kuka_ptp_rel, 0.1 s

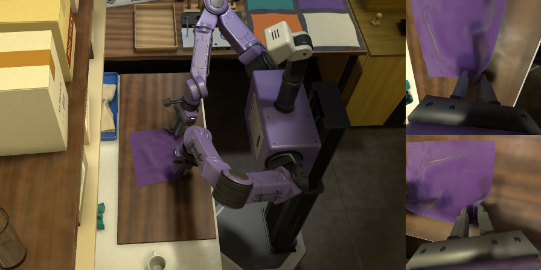R joints 130 52 52 141 -80 -68 -93, 390 -127 40, 32 15 -93, 33 -94 -3, 24. L joints 132 26 55 129 80 64 -20, 392 54 40, 25 -5 -97, -96 9 -25, 26. Torso joints 742. Base. Camera 494 979 1540, -11 -58 -81, -99 10 6

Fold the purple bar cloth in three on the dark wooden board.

R: PTP_REL {A1 0.65, A2 -1.06, A3 0.34, A4 -1.36, A5 2.38, A6 -0.65, A7 2.77}
L: PTP_REL {A1 0.29, A2 0.30, A3 0.34, A4 -0.77, A5 1.24, A6 0.88, A7 -1.40}
